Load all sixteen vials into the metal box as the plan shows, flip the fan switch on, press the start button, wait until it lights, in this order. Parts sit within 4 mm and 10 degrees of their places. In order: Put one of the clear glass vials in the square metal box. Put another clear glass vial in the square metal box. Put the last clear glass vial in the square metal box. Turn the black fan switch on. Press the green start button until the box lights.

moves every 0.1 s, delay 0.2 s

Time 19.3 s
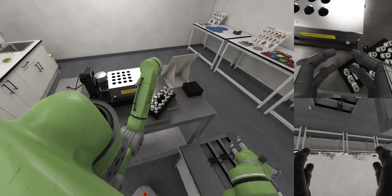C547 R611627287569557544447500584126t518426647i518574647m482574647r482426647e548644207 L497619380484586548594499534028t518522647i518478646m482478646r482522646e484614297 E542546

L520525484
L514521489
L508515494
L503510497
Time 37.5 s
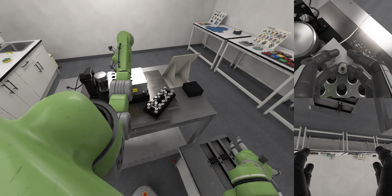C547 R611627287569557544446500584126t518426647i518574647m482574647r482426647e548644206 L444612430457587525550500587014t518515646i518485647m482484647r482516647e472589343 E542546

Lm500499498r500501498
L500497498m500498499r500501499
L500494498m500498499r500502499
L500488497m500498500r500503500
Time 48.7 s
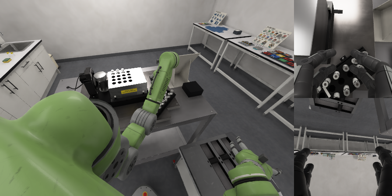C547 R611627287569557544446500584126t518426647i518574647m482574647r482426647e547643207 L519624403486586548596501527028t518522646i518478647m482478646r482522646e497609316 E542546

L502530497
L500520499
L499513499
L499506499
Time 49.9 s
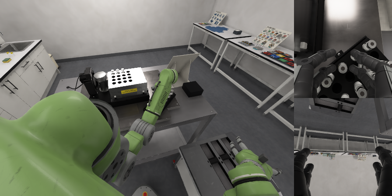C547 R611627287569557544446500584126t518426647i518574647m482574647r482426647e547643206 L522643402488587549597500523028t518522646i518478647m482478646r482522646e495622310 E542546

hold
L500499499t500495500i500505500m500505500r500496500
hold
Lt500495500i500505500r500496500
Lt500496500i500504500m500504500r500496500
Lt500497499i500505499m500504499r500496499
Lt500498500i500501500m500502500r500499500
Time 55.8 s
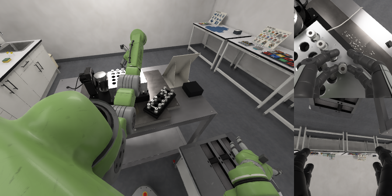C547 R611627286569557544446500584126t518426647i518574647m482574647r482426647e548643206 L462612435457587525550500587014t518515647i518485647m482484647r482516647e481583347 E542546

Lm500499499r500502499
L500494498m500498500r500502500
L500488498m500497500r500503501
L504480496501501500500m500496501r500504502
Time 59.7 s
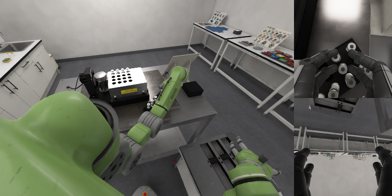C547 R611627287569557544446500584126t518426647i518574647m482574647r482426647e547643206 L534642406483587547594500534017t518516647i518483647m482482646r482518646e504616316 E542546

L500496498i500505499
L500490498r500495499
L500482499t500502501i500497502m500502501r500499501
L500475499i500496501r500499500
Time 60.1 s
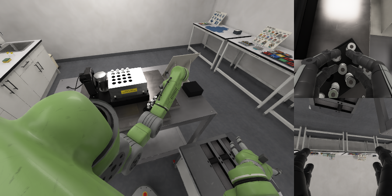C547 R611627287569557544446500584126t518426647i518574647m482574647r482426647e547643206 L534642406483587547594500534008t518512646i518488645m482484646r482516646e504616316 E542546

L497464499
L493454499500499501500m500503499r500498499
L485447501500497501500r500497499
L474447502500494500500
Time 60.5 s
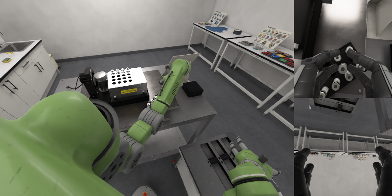C547 R611627287569557544446500584126t518426647i518574647m482574647r482426647e547643206 L533630406483586547594500534013t518514647i518485646m482483648r482517647e505611318 E542546

L463452504500492500500m500503499
L455458505500490501500r500496499
L448465507500489501500
L444471507501488501500m500504498
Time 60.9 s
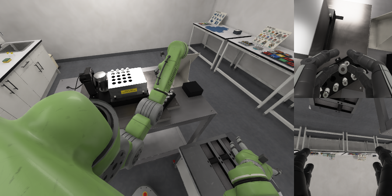C547 R611627287569557544446500584126t518426647i518574647m482574647r482426647e547643206 L521609407479586546591500542014t518515647i518485646m482484647r482517647e503599322 E542546

L442478507501488501500r500496499
L442482507501487501500
L440486507501487501500r500495499
L439489507501487501500m500504499
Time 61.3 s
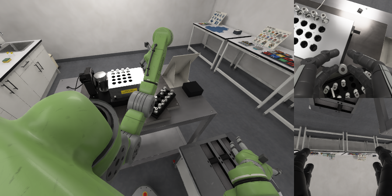C547 R611627287569557544446500584126t518426647i518574647m482574647r482426647e547643206 L498598411471586543583500557014t518515647i518485646m482484647r482516647e495591325 E542546

L439494507501487501500r500495498
L439496507501487501500r500495498
L439500507501487501500
L440503506501487501500m500505498r500495498
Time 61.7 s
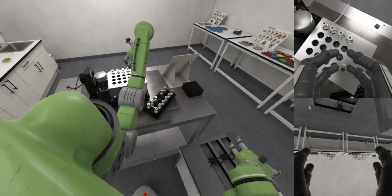C547 R611627287569557544446500584126t518426647i518574647m482574647r482426647e547643206 L472594414462585537570500571014t518515647i518485646m482484647r482516647e485588330 E542546

L445507505501488501500
L453510505501490501500m500506498
L464513503501492501500
L476514501501494501500r500494498
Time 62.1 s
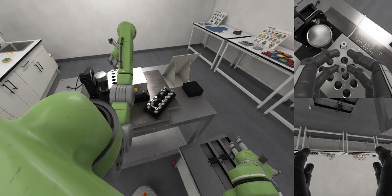C547 R611627287569557544446500584126t518426647i518574647m482574647r482426647e548643206 L447597417456584530556500583014t518515647i518485646m482484647r482516647e475587334 E542546

L486512500
L494510499501499501500
L498507498m500506498
Lm500507498
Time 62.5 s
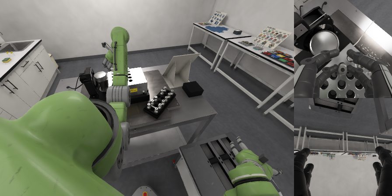C547 R611627287569557544446500584126t518426647i518574647m482574647r482426647e548643206 L438602418453584527550500586014t518515647i518485646m482484647r482516647e470591336 E542546

hold
L500499498
hold
hold
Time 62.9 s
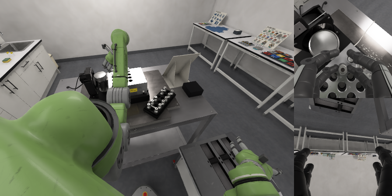C547 R611627287569557544446500584126t518426647i518574647m482574647r482426647e548643206 L437604418452584528550500587014t518515647i518485646m482484647r482516647e470592336 E542546

Lr500493498
L501498498
Lm500507498
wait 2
L500503498m500508498
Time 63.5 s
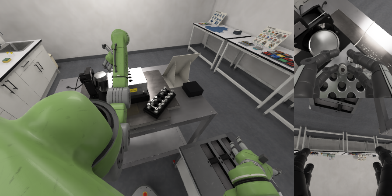C547 R611627287569557544446500584126t518426647i518574647m482574647r482426647e548643206 L438604418452584528550500587014t518515647i518485646m482484647r482516647e470592335 E542546

L499508498
L499512498
L500513498
L500512498r500492498
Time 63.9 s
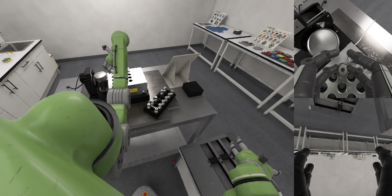C547 R611627287569557544446500584126t518426647i518574647m482574647r482426647e548643206 L437606418453584528550500587014t518515647i518485646m482485647r482516647e470594335 E542546

L500509499
L500504498
L500501498r500492497
hold
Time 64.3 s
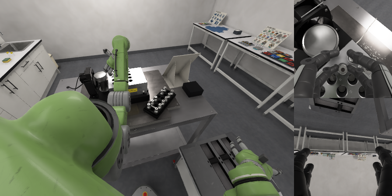C547 R611627287569557544446500584126t518426647i518574647m482574647r482426647e548643206 L437611419452584527550500587014t518515647i518485646m482485647r482516647e470597334 E542546

hold
L500498498t500503500i500498500m500505497r500494497
Lt500507500i500493500m500500498r500500498
Lt500507500m500498498r500501498
L500496498m500498498r500502498
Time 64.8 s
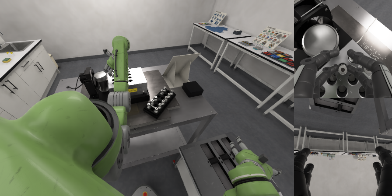C547 R611627287569557544446500584126t518426647i518574647m482574647r482426647e548643206 L437611418452584528550500587016t518516647i518484646m482484647r482515647e470598334 E542546

L500491498m500497499r500503499
L501485497m500497500r500504500
L507478494500502500500m500496502r500504502
L516473490500504499500r500503502
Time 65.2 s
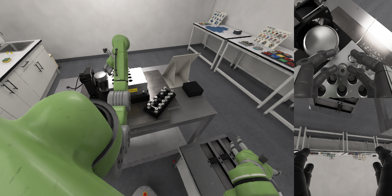C547 R611627287569557544446500584126t518426647i518574647m482574647r482426647e548643206 L437609418452583528550500587028t518522647i518478646m482482645r482518645e470597334 E542546

L531474482499508499500
L544481475499512500500
L553490470499515500500
L556497468498515499500
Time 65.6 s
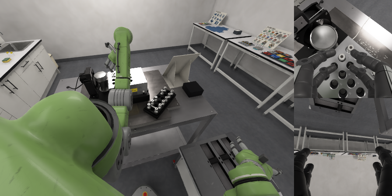C547 R611627286569557544446500584126t518426647i518574647m482574647r482426647e548643206 L447600413456584531557500582028t518522647i518478646m482478647r482522647e473592332 E542546

L556504468498515499500
L556509469498516499500
L555513470498516499500
L555516470498515499500
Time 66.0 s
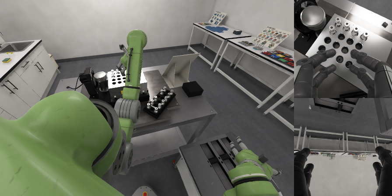C547 R611627287569557544447500585126t518426647i518574647m482574647r482426647e547643207 L470599402464584540574500567028t518522647i518478646m482478647r482522647e481595321 E542546

L554520470498515499500
L553523470498515499500
L552527471498514499500
L550531472498514499500
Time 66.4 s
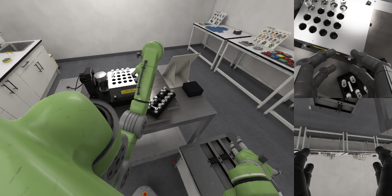C547 R611627287569557544447500584126t518426647i518574647m482574647r482426647e548643207 L493606390474585546587501549028t518522647i518478646m482478647r482522647e487602308 E542546

L546537475499513499500
L541542477499512499500
L531545482499509499500
L520544487499506499500
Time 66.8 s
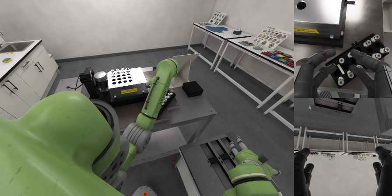C547 R611627287569557544446500584126t518426647i518574647m482574647r482426647e547643207 L514620380484586549595501531028t518522647i518478646m482478647r482522647e490612299 E542546

L510537493499503499500
L504529496
L500520499
L499513499
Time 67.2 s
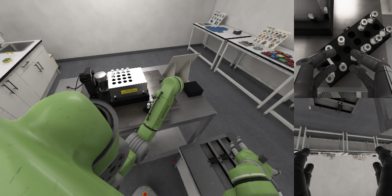C547 R611627287569557544446500584126t518426647i518574647m482574647r482426647e547643207 L522637375488587549597500524028t518522647i518478646m482478647r482522647e490623293 E542546

L499506499
hold
L500499499
hold
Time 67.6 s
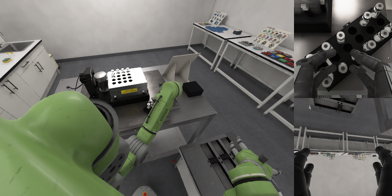C547 R611627287569557544446500584126t518426647i518574647m482574647r482426647e547643207 L522642375488587549597500524028t518522647i518478646m482478647r482522647e489626291 E542546

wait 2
L499499500
L498499500
hold
L499500499
hold
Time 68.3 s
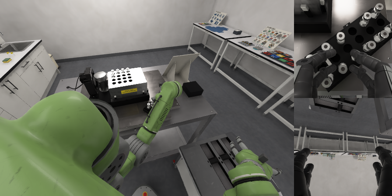C547 R611627287569557544446500584126t518426647i518574647m482574647r482426647e547643207 L521642376488587549597500524028t518522647i518478646m482478647r482522647e489626291 E542546

hold
Lt500495500i500505500m500505500r500495500
L500499499
Lt500495500m500505500r500495500
Lt500499500i500501500m500502500r500498500
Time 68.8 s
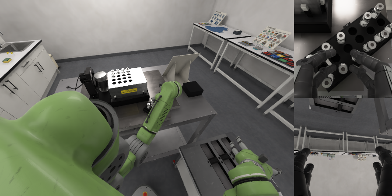C547 R611627287569557544446500584126t518426647i518574647m482574647r482426647e547643207 L521643376488587549597500524027t518521647i518479646m482479647r482521647e489626291 E542546

Lt500496498i500505498m500506498r500494498
Lt500496499
L499496499i500505499
L499491498
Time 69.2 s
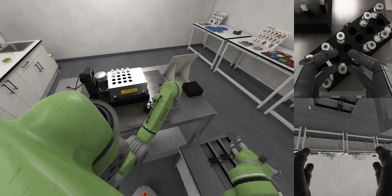C547 R611627287569557544446500584126t518426647i518574647m482574647r482426647e547643207 L522642376488587549597500524017t518516646i518483646m482483647r482517647e489626291 E542546

L500483498i500501500
L500476499
L497466501t500502501i500497502m500501501r500499501
L493457503500498500500
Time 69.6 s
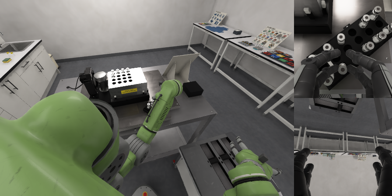C547 R611627287569557544446500584126t518426647i518574647m482574647r482426647e548643207 L522639375488587549597500524009t518513646i518488645m482484646r482516646e489625292 E542546

L484452509500495500500i500498501m500502500r500498500
L473452516500492500500
L463457522500489500500m500503499r500497499
L457463526500486500500m500503499r500497499
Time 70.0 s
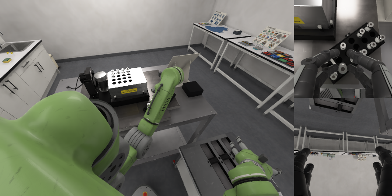C547 R611627287569557544446500584126t518426647i518574647m482574647r482426647e547643207 L518623377487587548596500527013t518515647i518485647m482483647r482517647e491615297 E542546

L453469528500485500500
L452474529501485500500m500504499r500496499
L450479529501485501500
L449482530501484501500
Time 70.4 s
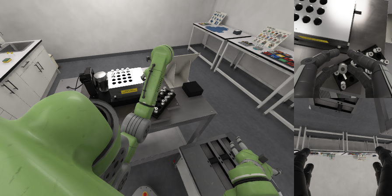C547 R611627287569557544446500584126t518426647i518574647m482574647r482426647e547643207 L501607388478587544590500544013t518515647i518485646m482484647r482516647e490601306 E542546

L449486531501484500500m500504499r500496499
L448489531501484500500
L448493531501484501500m500505498r500495498
L448496531501484501500
